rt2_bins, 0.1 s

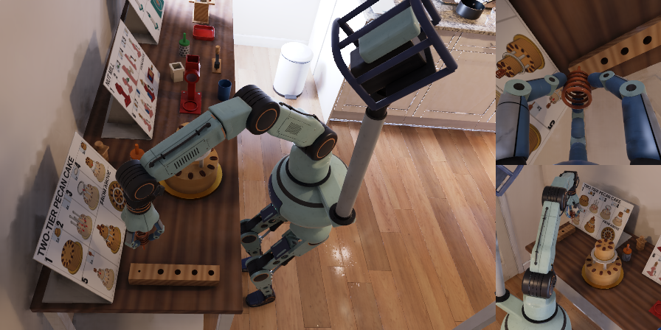R 556 242 173, 1 0 -100, -34 94 0, 30, tips 0 -26 146, 20 11 146, -19 10 146. Base. Camera 545 846 1181, -26 -61 -75, -96 24 14

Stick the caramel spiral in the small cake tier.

0 120 113 136 127 128 129 227 128 128 128 128 128 128 128 128 128 128 128 128
